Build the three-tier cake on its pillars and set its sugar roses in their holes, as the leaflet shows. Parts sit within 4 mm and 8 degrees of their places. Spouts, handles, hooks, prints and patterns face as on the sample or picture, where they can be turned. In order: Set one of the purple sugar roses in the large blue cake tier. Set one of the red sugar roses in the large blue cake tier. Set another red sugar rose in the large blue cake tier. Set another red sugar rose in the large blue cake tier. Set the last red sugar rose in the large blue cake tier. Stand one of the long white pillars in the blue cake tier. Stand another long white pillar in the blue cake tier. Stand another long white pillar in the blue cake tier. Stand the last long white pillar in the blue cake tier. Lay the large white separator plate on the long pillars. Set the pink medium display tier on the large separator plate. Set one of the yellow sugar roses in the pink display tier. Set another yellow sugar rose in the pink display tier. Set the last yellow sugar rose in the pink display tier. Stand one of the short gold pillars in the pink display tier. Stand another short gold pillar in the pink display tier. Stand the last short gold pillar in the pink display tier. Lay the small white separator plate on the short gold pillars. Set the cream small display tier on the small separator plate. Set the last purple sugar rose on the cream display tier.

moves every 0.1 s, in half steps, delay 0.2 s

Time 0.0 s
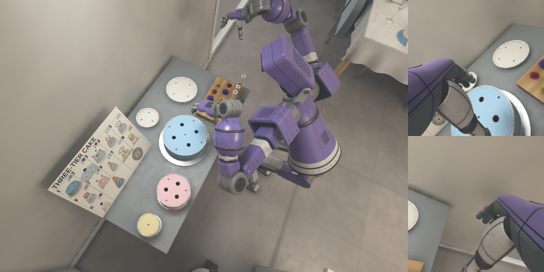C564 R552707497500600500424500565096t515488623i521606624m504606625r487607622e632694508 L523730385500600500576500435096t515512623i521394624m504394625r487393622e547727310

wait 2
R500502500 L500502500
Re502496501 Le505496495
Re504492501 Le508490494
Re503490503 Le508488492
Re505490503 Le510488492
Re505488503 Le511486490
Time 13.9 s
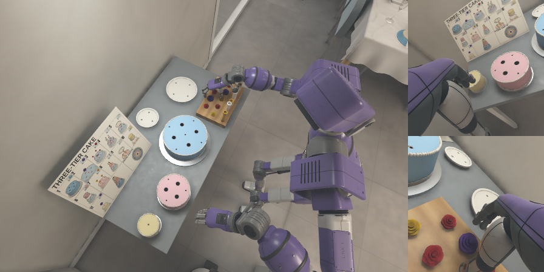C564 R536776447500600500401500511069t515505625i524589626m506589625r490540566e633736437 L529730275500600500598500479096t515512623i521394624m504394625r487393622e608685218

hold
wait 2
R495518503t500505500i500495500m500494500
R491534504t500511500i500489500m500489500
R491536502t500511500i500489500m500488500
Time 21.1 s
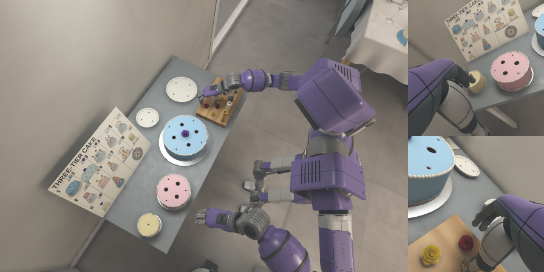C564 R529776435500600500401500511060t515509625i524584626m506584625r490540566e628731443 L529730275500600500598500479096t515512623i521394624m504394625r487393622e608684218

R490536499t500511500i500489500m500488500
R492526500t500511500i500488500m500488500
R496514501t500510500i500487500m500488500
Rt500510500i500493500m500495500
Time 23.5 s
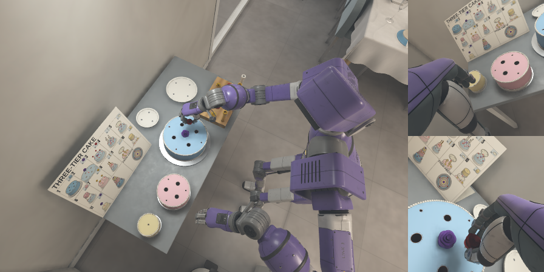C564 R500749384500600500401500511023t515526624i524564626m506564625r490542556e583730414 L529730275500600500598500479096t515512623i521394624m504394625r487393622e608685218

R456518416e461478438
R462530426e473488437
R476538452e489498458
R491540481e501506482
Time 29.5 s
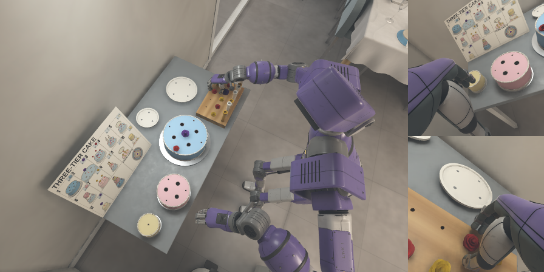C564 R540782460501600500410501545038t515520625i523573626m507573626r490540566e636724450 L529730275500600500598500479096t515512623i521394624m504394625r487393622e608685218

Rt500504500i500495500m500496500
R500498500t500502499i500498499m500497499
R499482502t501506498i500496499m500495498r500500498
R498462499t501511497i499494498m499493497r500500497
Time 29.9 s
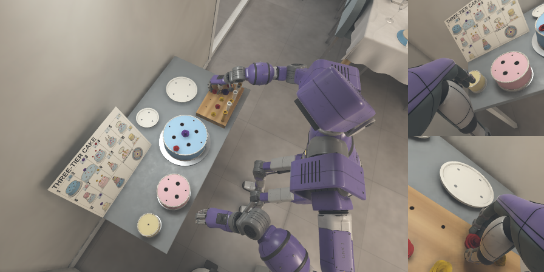C564 R540783460500600500410500545025t515526625i524566626m507566626r490540566e636724450 L529730275500600500598500479096t515512623i521394624m504394625r487393622e608685218

R494444492
R482436481t501512497i499494499m499493498r500500497
R463438459500498500500m500493498r500500497
R448444440500496500500
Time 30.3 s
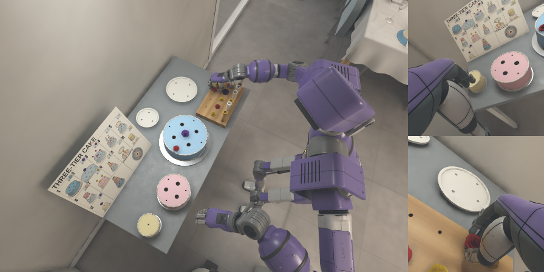C564 R539774459500600500411500545023t515526624i523564625m506564625r490540563e635721452 L529730275500600500598500479096t515512623i521394624m504394625r487393622e608685218

R436452429500494500500t500512497r500501497
R433460424500494500500
R433466424500494500500
R430468421500494500500i499494498r500501498
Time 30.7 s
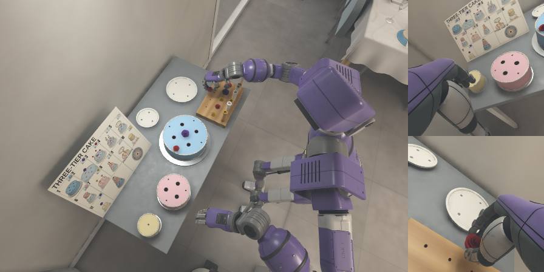C564 R529764448500600500409500542023t515526624i524564626m506564626r490541560e625724450 L529730275500600500598500479096t515512623i521394624m504394625r487393622e608685218

R430472421500494500500
R428474421499494502500
R428476421499494502500r500501499
R432480422500494500500t500508498i500496499m500495498
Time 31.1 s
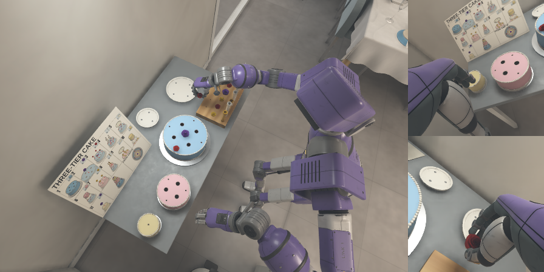C564 R512756429500600500407500538023t515526624i523564626m506564626r490542557e603727438 L529730275500600500598500479096t515512623i521394624m504394625r487393622e608685218

R432482422500492500500
R430484421e427480447
R430488421499494502500t501510498
R430494421499494502500t501511498m500494498
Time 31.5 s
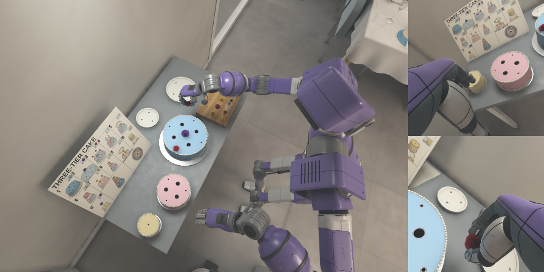C564 R497752412500600500406500533023t515525624i524564626m506564626r490543556e586725427 L529730275500600500598500479096t515512623i521394624m504394625r487393622e608685218

R433508424499494502500t501512498i499495499
R440520430t501513497m500493497
R462534457500498500500
R482538481
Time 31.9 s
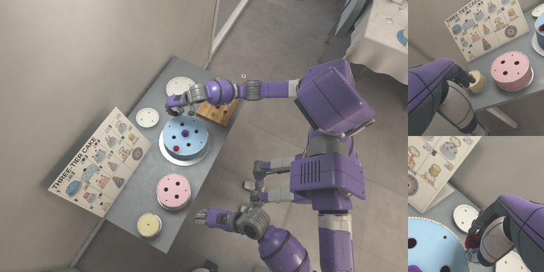C564 R482752395500600500404500529023t515526625i524564626m507564626r490543556e573720412 L529730275500600500598500479096t515512623i521394624m504394625r487393622e608685218

R495526497t501512497
R500510500
hold
hold
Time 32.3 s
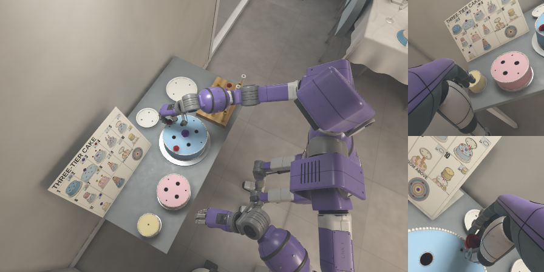C564 R478758391501600500404501529023t515526624i524564626m507564625r490543556e572720409 L529730275500600500598500479096t515512623i521394624m504394625r487393622e608685218

R499508502
R499518502
R499524502
R500528500
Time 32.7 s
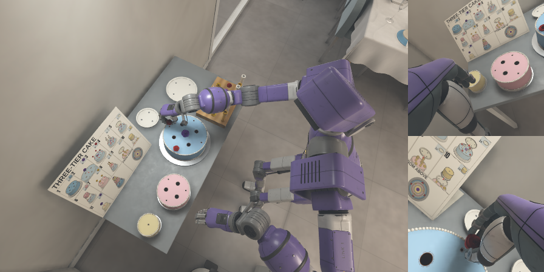C564 R478759392500600500404500529023t515526624i524564626m507564625r490543556e572720409 L529730275500600500598500479096t515512623i521394624m504394625r487393622e608685218

R500530500
R500530500
R499526502
R499520502
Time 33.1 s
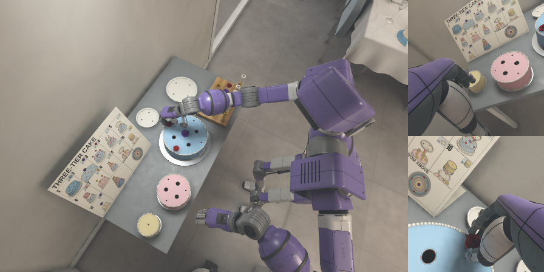C564 R478764391500600500404500529023t515526624i524564626m507564625r490543556e573721408 L529730275500600500598500479096t515512623i521394624m504394625r487393622e608685218

hold
hold
R500504500
hold
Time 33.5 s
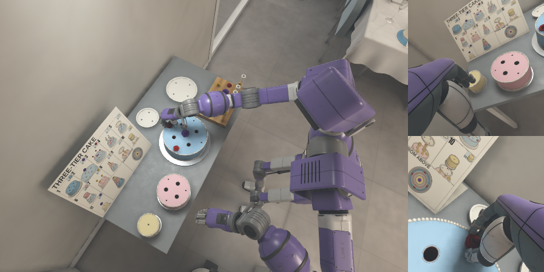C564 R478768392500600500404500529023t515526624i524563626m507564625r490543556e573722407 L529730275500600500598500479096t515512623i521394624m504394625r487393622e608685218

Rt501509498i499496499m499495499
R500502500t500503500i500499500m500498500
R500500500t500499500i500501500m500501500
Rt500499500i500502500m500502500
R500496500t500499500i500502500m500502500
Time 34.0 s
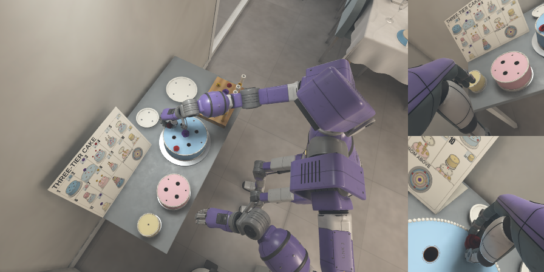C564 R478768391500600500404500529024t515524625i524564626m507564626r490543556e573722407 L529730275500600500598500479096t515512623i521394624m504394625r487393622e608685218

R500478500t500498500i500503500m500503500
R503458503t500495500i500507500m500506500r500499501
R521448514500494500500t500490500i500512500m500511500r500499505
R542450528500486500500t500486500i500516500m500515500r500497506e530506560
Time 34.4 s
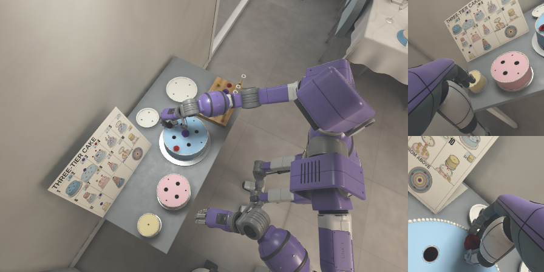C564 R478766391500600500404500529028t515523625i524566626m507567626r490543556e573722408 L529730275500600500598500479096t515512623i521394624m504394625r487393622e608685218

R565466544500478500500t500490500m500512500r500498507
R579482554500472500500r500499505
R588496559501470498500
R588502557501468498500r500500502
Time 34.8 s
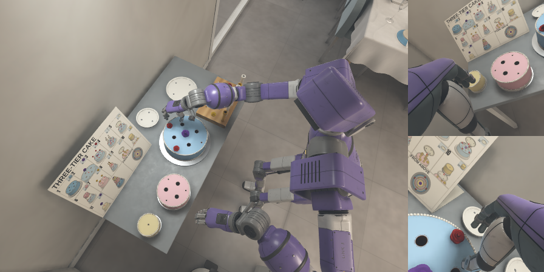C564 R488756399499600500401499517058t515510625i524583626m507583626r490540563e584725424 L529730275500600500598500479096t515512623i521394624m504394625r487393622e608685218

R590508557499466498500
R588510557498466499500
R588514559498466499500t500501500
R588516559501466498500
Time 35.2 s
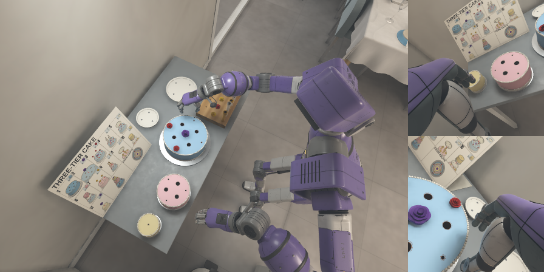C564 R508756411500600500400500493060t515509625i524584626m507584626r490540566e603725440 L529730275500600500598500479096t515512623i521394624m504394625r487393622e608685218

R588520559501466498500
R586524556498466499500
R584528556498468499500
R582534557501470498500
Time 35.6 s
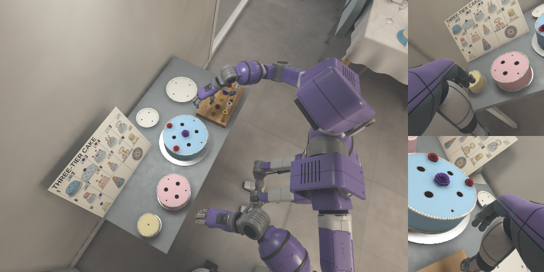C564 R526760423500600501405500468059t515509625i524584626m507584626r490540566e622718453 L529730275500600500598500479096t515512623i521394624m504394625r487393622e608685218

R572544548501474498500
R560552539498478499500
R534550521498486499500
R509544506
